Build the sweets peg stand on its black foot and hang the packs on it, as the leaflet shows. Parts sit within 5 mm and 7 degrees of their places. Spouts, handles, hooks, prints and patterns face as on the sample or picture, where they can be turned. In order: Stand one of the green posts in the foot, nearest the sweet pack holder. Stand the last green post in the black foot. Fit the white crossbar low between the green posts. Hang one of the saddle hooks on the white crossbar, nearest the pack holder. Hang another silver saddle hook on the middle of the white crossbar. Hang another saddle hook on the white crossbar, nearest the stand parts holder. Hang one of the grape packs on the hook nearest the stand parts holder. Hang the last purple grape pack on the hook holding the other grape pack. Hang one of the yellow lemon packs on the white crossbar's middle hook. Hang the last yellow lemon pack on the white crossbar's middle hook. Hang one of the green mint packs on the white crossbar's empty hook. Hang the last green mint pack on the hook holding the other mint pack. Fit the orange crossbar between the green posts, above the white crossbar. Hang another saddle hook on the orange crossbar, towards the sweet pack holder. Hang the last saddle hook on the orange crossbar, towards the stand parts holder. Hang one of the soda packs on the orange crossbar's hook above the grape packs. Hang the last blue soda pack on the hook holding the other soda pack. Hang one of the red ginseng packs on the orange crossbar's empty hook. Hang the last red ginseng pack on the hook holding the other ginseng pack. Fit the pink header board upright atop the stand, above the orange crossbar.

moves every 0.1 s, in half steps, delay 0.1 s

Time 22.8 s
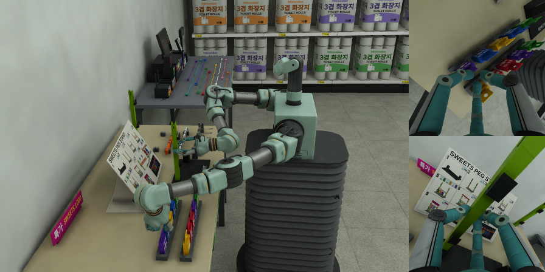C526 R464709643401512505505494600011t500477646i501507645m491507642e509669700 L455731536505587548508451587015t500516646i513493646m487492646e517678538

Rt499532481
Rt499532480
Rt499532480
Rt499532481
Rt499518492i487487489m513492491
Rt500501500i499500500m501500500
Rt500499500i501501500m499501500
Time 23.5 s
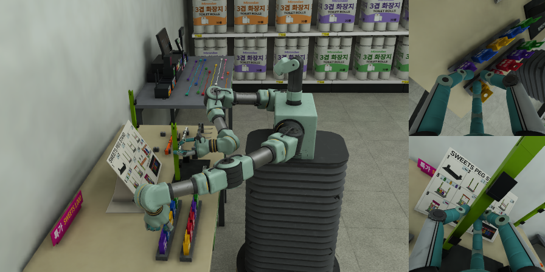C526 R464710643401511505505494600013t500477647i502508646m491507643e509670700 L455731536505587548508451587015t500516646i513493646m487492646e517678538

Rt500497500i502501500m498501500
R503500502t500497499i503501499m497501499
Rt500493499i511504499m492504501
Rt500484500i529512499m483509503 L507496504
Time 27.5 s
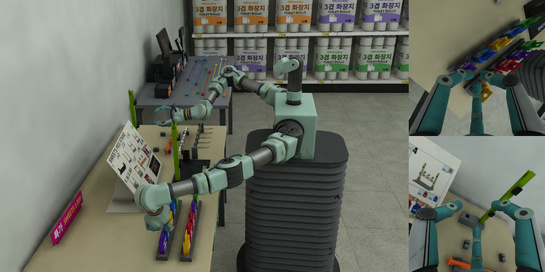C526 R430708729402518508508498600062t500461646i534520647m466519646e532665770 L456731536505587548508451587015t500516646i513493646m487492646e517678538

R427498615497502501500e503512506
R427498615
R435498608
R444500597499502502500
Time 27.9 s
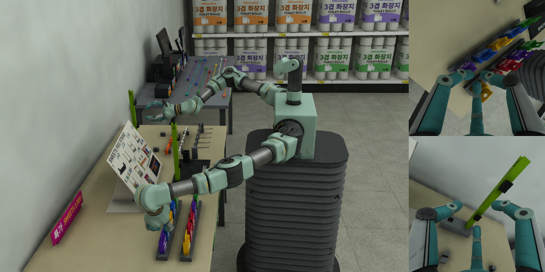C526 R417708748402518509509499600062t500461646i534520647m466519646e532667771 L456732536505587548508451587015t500516646i513493646m487492646e517678538

R460500574
R474500550
R489498526
R497498512
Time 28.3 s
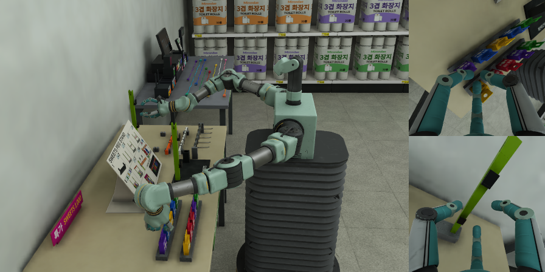C526 R410709758402518510510500600062t500461646i534520647m466519646e531670770 L456731537505587548508451587015t500516646i513493646m487492646e517678538

hold
hold
hold
R493498500
R484498500
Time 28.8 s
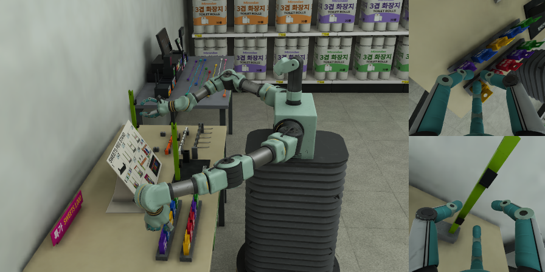C526 R410709758402518510510500600062t500461646i534520647m466519646e531671770 L456731536505587548508451587015t500516646i513493646m487492646e517678538

R466502499499500502500
R456504500
R452506503
R456504505
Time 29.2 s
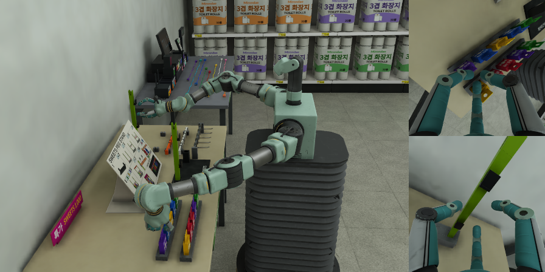C526 R405709758402517510510500600062t500461646i534520647m466519646e528673767 L456731536505587548508451587015t500516646i513493646m487492646e517678538

R466502503
R475502504
R485500503
hold
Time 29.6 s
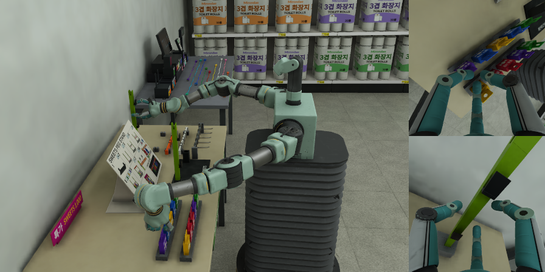C526 R398710758402517510510500600062t500461646i534520647m466519646e523676761 L456732536505587548508451587015t500516646i513493646m487492646e517678538

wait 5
R504496500
hold
hold
hold
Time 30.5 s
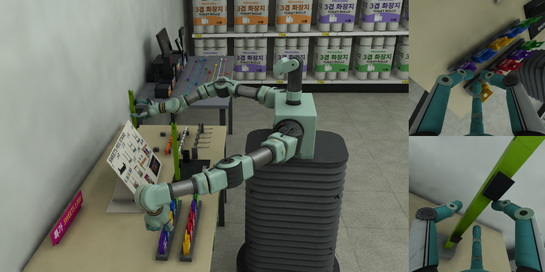C526 R397711758402517510510500600062t500461646i534520647m466519646e522677759 L456731536505587548508451587015t500516646i513493646m487492646e517678538

Rt500504500i496498500m503498500
Ri496497500m504498500
Rt500505500i496497500
Rt500505500i496497500m504498500
Rt500504500i496497500m504498500
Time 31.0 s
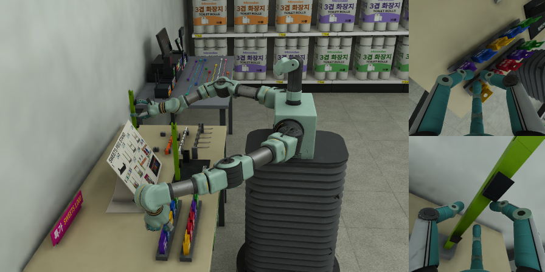C526 R397711758402517510510500600053t500466646i530517647m470517646e522677759 L456731536505587548508451587015t500516646i513493646m487492646e517678538

Rt500504500i496498500
Rt500504500i495498500m503498500
Rt500504500i495498500m503498500
Rt500504500i496497500m503498500
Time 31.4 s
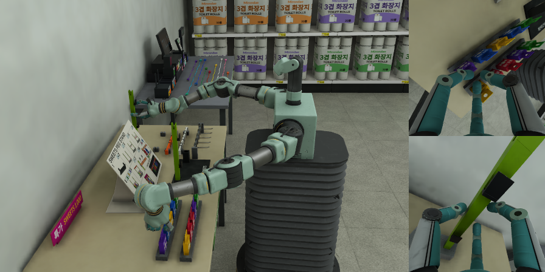C526 R397710758402517510510500600043t500471646i525514647m474515646e522677759 L456731536505587548508451587015t500516646i513493646m487492646e517678538

Rt500504500i496497500m503498500
Rt500504500i496497500m503498500
Rt500504500i495498500m503498500
Rt500504500i495498500m503498500
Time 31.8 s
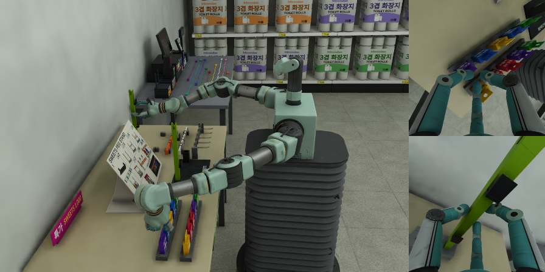C526 R397710758402517510510500600033t500476646i520511647m477513646e522677759 L456731536505587548508451587015t500516646i513493646m487492646e517678538

Rt500499500i495497500m503498500
Rt500499500i495496500m503498501
Ri495496500m504498501
Ri495496499m504498500
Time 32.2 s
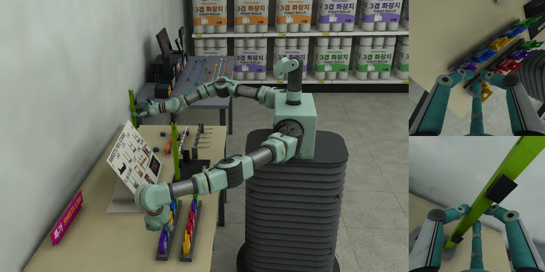C526 R397710758402517510510500600027t500475647i515510647m480511647e522677759 L456731536505587548508451587015t500516646i513493646m487492646e517678538

Ri494496499m505497500
Ri494496499m505497500
Ri495496499m505497500
Ri494495499m505497499
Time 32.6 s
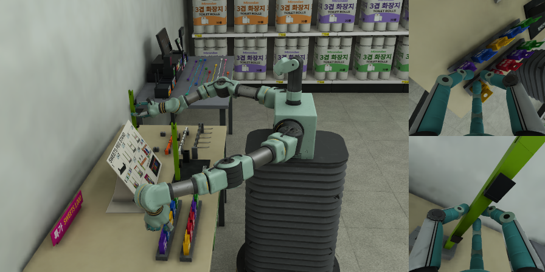C526 R397710758402517510510500600021t500474647i510508648m486508647e522677759 L456731536505587548508451587015t500516646i513493646m487492646e517678538

Ri494495499m501499499
hold
Rt500513495i487491491m513492493
Rt500524489i475484478m526485482
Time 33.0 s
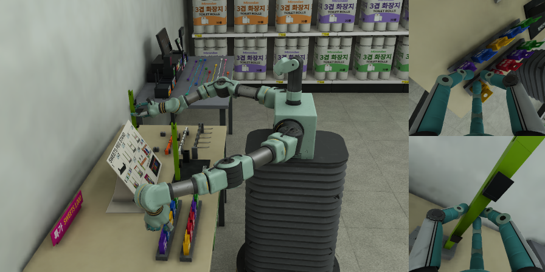C526 R397710758402517510510500600017t500473647i506506648m488507646e522677759 L456731536505587548508451587015t500516646i513493646m487492646e517678538

Rt500532482i469479467m533481472
Ri472480471
Rt500531483i471480470
R504496500
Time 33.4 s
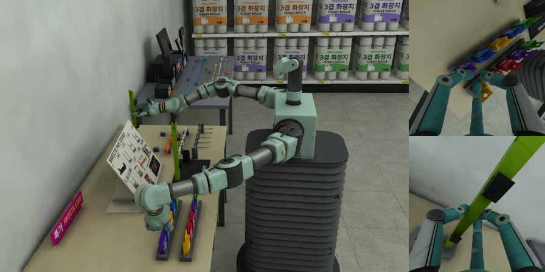C526 R397710758402517510510500600010t500476646i503505645m493506644e522677759 L456731536505587548508451587015t500516646i513493646m487492646e517678538

R504486500
R504472500
R503452502
R503436502
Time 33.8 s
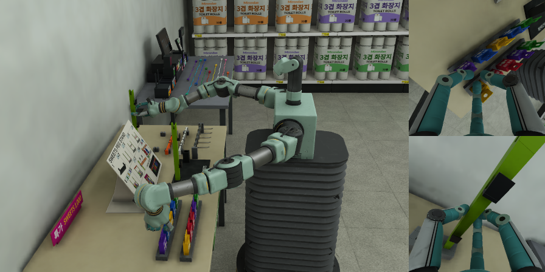C526 R397709758402517510510500600010t500476646i503505645m493506644e522676760 L455732536505587548508451587015t500516646i513493646m487492646e517678538

R505426499
R511426497498500499500
R529444486497500498500
R550464473495500497500
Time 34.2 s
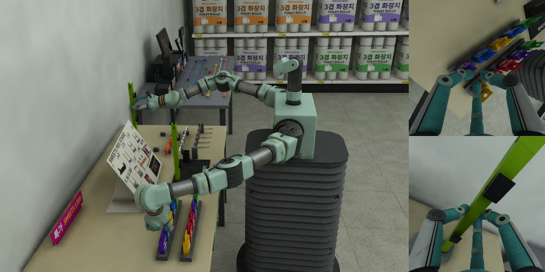C526 R397699758402517510510500600010t500476646i503506645m493506644e523667759 L456731536505587548508451587015t500516646i513493646m487492646e517678537

R580484458492500493500e544446537
R601488445491500492500e554452547
R613488436492498491500
R619488430491498492500
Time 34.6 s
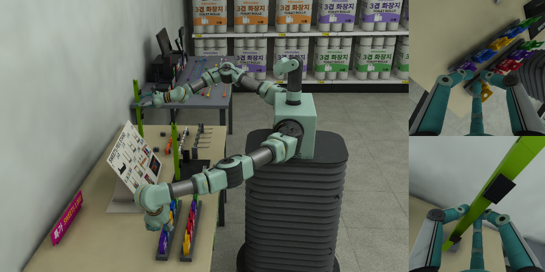C526 R410694751403521509510504599010t500476646i503506645m493506644e533655767 L456731536505587549508451587015t500516646i513493646m487492646e517678538

R620486428490498490500e551470539
R620488428489500491500
R620488428490500490500
R622490429489500491500
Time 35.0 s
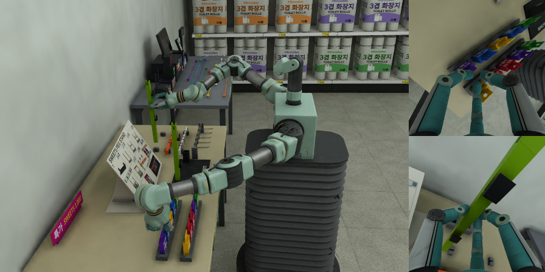C526 R430693739404527507510509599010t500476646i503506645m493506644e542650774 L456731536505587549508451587015t500516646i513493646m487492646e517678538

R622492429490500490500e532488521
R619494430489500491500e526496519
R611500435489498491500
R597504443491498492500
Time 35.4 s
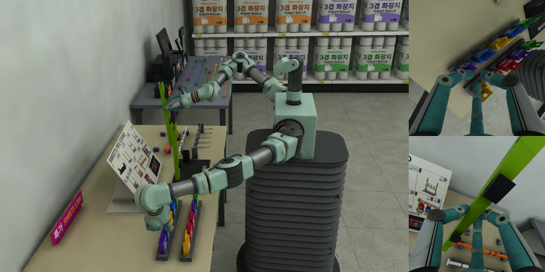C526 R450692728405532505510514599010t500476646i503506645m493506644e547648777 L456731536505587549508451587015t500516646i513493646m487492646e517678538

R575506458494500494500
R552504470496500495500
hold
R513500494
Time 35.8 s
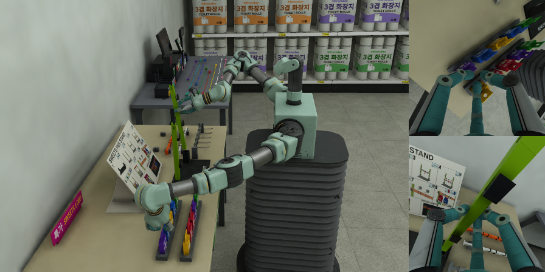C526 R462693721407536504510517598010t500476646i503506645m493506644e548646777 L456731536505587549508451587015t500516646i513493646m487492646e517678538

hold
hold
hold
R502504501499498502500
R503512499499496502500
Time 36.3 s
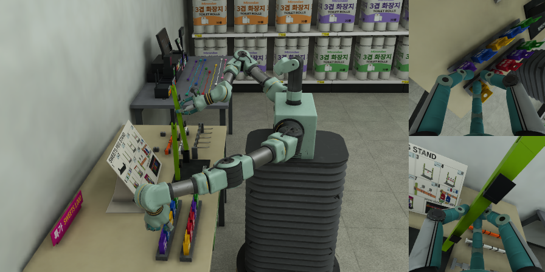C526 R463694720407536503510517598010t500476646i503506645m493506644e548646777 L456731537505587548508451587015t500516646i513493646m487492646e517678538

R501516503
R499514506
R497508510
R496504511
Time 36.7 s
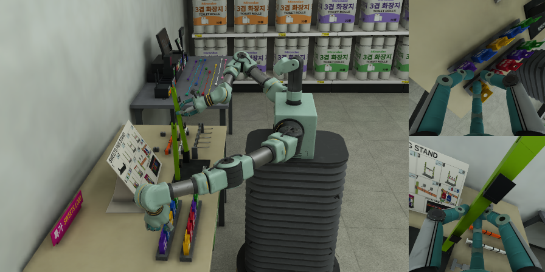C526 R462696720407536502508518598010t500476646i503506645m493506644e547649778 L456731537505587548508451587015t500516646i513493646m487492646e517678538

R495500513
R496500511
R500498504503498502500
R507496495506498506500
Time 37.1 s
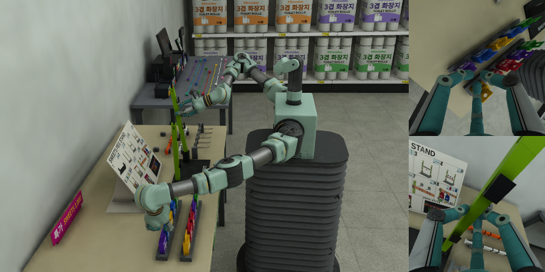C526 R461697722407536502508518598010t500476646i503506645m493506644e548650779 L456731536505587548508451587015t500516646i513493646m487492646e517678538

R515496486509498508500
R519498479511498509500
R520498477511498509500
R520498477511498509500
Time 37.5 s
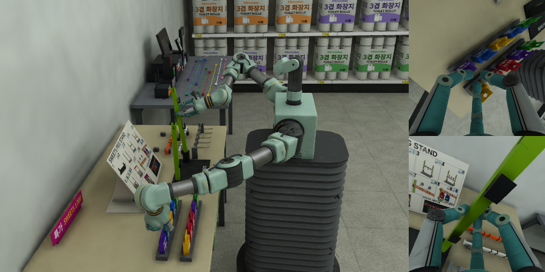C526 R463697720405532502506513599010t500476646i503506645m493506644e546650777 L456731536505587548508451587015t500516646i513493646m487492646e517678538

R521498480510500510500
R522498478510500510500
R522500478511500509500
R520500477511500509500
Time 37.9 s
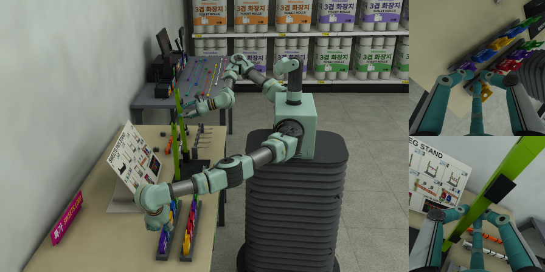C526 R466697716404526503506507600010t500476646i503506645m493506644e542651774 L456731536505587548508451587015t500516646i513493646m487492646e517678538

R519502479511500509500
R519504479511500509500
R520506481509500508500
R519506483508500507500
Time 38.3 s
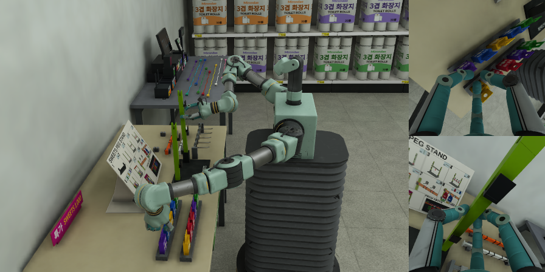C526 R469698712402521505505501600010t500476646i503506645m493506644e537653770 L456732536505587548508451587015t500516646i513493646m487492646e517678538

R513504489
hold
hold
hold
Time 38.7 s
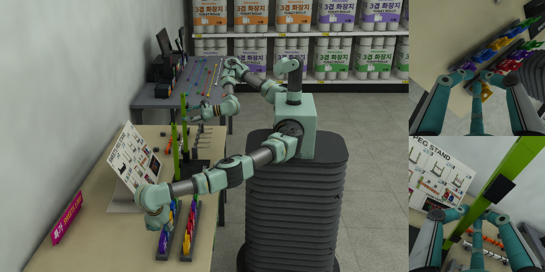C526 R470699710402519505505498600010t500476646i503506645m493506644e535654769 L456731536505587548508451587015t500516646i513493646m487492646e517678538

R503506502
R503514502
R503528502
R502536501e486546504
R503542499e487560511
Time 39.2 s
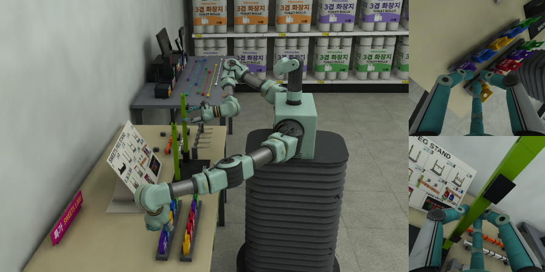C526 R470701710402519505505498600010t500476646i503506645m493506644e534656769 L456731536505587548508451587015t500516646i513493646m487492646e517678538

R502542501e487560506
R503536502e491546504
R503528502
R504516500
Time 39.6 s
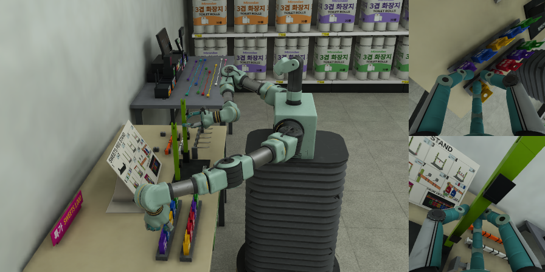C526 R470709710402519505505498600010t500476646i503506645m493506644e532667770 L456731537505587548508451587015t500516646i513493646m487492646e517678538

hold
R504504500500498500500
hold
hold
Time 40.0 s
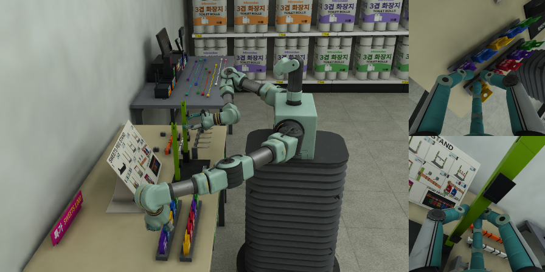C526 R470709710402518505505498600010t500476646i503506645m493506644e532668770 L456731536505587548508451587015t500516646i513493646m487492646e517678538

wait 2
Rt500516493i483488487m516490489
Rt500501500i499500500m501500500
Rt500499500i501501500m499501500
Rt500497500i502501500m498501500
Rt500497499i502501499m497501499
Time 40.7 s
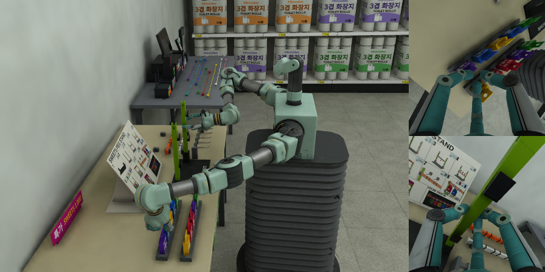C526 R470710710402518505504498600015t500474647i506508647m492507645e532668770 L456731536505587548508451587015t500516646i513493646m487492646e517678538

Rt500493499i510504499m489505500
Rt500485500i525512500m480510502
Rt500484501i526512501m478511502
Rt500491500
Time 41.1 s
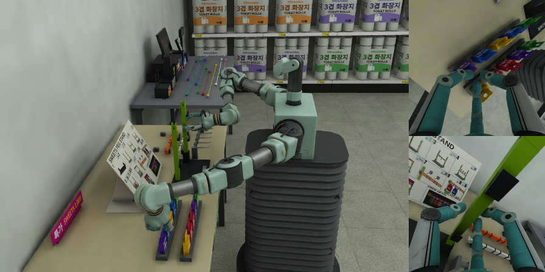C526 R471710710402518505504498600042t500463646i520514646m479514646e532668770 L456731536505587548508451587015t500516646i513493646m487492646e517678538

Rt500499500i509503500
Rt500504500
hold
Rm499500500
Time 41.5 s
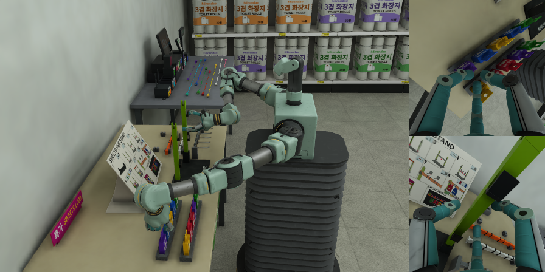C526 R471710710402518505504498600063t500459647i533519647m467519647e532668770 L456731536505587548508451587015t500516646i513493646m487492646e517678538

hold
hold
hold
hold
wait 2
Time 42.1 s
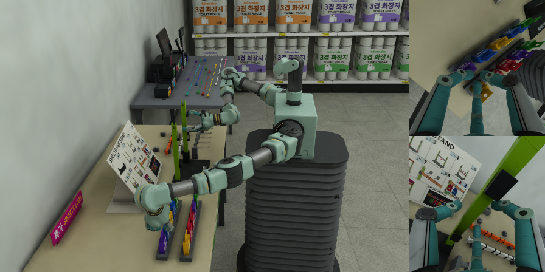C526 R471710710402518505504498600062t500461647i533519647m467519647e532668770 L456731536505587548508451587015t500516646i513493646m487492646e517678538

hold
R506496501500502493500t500506500i495497500m505497500
R512494500499502486500t500512500i490494500m510494500
R520490498496500470500t500512500i490494500m510494500
R531488495494500458500t500503499i496498499m504498499
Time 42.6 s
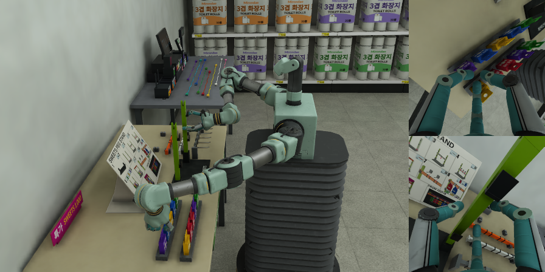C526 R471710710403523505505498600047t500469647i527516647m473516647e532664770 L456731537505587548508451587015t500516646i513493646m487492646e517678538

R540484495493500440500t500512496i484491494m516491494
R547482495491502432500t500502499i497498499m503498499
R544488504477512440500t500513496i486492494m514492494
R535500516465526457500t500498502i504502503m496502503
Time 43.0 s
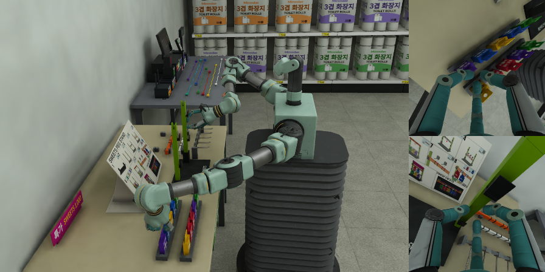C526 R478709709415553504505500600026t500477645i517510644m483510644e540647770 L456731536505587548508451587015t500516646i513493646m487492646e517678538

R520514533453542477500t500504499i495497498m505497498
R509522544448552491500t500495503i507504504m493504504
R503526550445560499500
R502528549446562501500
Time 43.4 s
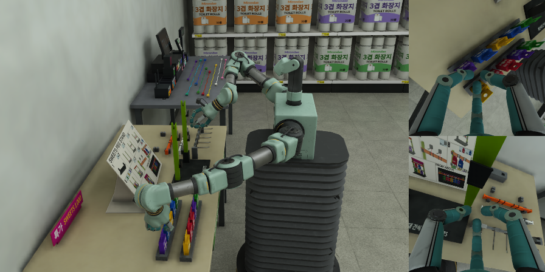C526 R481711713425566506525519595021t500480645i515509644m485509644e543647773 L456731536505587548508451587015t500516646i513493646m487492646e517678538

R498528547448564502500
R496528546451564502500
R494528547451566502500
R494528547451566502500
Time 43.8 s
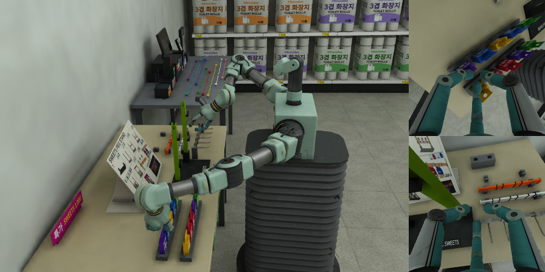C526 R480717722429569513559548566032t500476647i521512647m479512647e545653777 L456731536505587548508451587015t500516646i513493646m487492646e517678538

R491528548452568503500
R490528545452568503500
R488528544455568502500
R488526544455570502500
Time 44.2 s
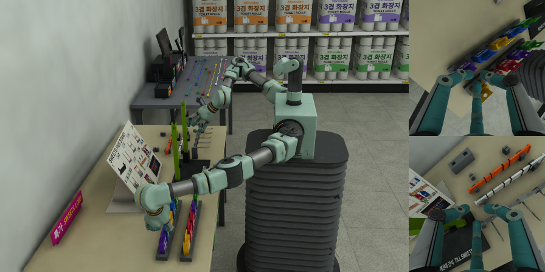C526 R478722730435574520576561523032t500476647i521512647m479512647e545657779 L456731537505587548508451587015t500516646i513493646m487492646e517678538

R487526543458570501500
R486526545458572501500
R484528544459572499500
R484528544461572500500
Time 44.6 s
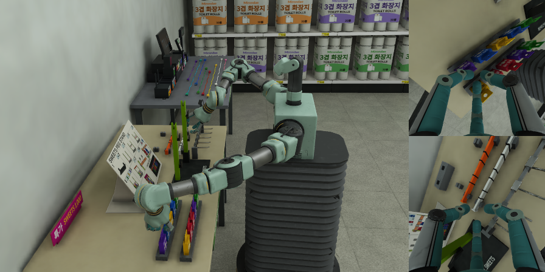C526 R476727737445579525576561476032t500476647i521512647m479512647e544659779 L456731536505587548508451587015t500516646i513493646m487492646e517678538

R482526543462572499500
R482526543463572497500
R482526543463572497500
R482526543464574495500
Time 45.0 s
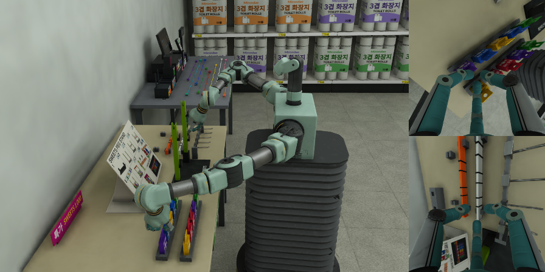C526 R473732744457586527558549435032t500476647i521512647m479512647e543661779 L456731536505587548508451587015t500516646i513493646m487492646e517678538

R482524543465574496500
R480524542466574494500
R480524542467574493500
R482524543467574493500
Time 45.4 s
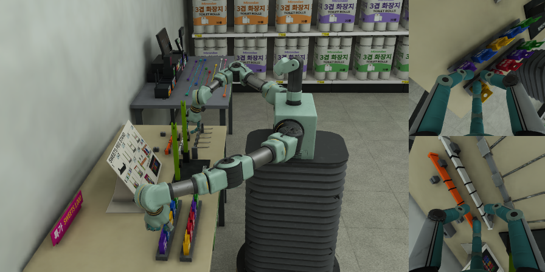C526 R470736750470592525530534411032t500476647i521512647m479512647e541662778 L456731536505587548508451587015t500516646i513493646m487492646e517678538

R482524543468574491500
R482524543468574491500
R482524543469574489500e469518478
R482522543470574487500
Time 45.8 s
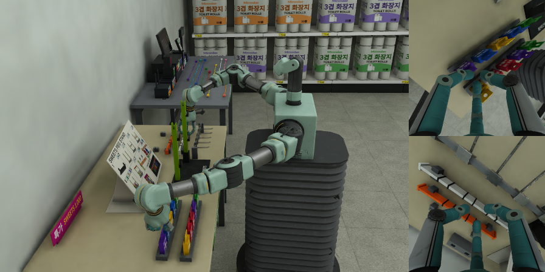C526 R466742758487598516485514402032t500476647i521512647m479512647e537666775 L456731536505587548508451587015t500516646i513493646m487492646e517678538

R484520539473568487500
R487516534476558489500
R492512526483542493500
R496506519489528496500
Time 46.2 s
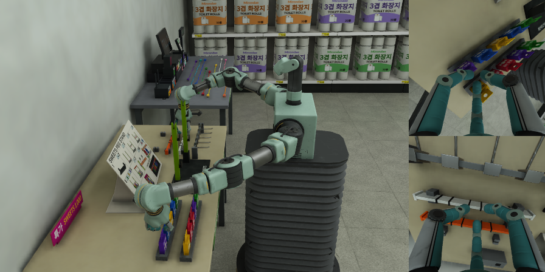C526 R464745764498600503449502414032t500476647i521512647m479512647e533669772 L456732536505587548508451587015t500516646i513493646m487492646e517678538

hold
R502500504498506499500
R502498501500502500500
hold
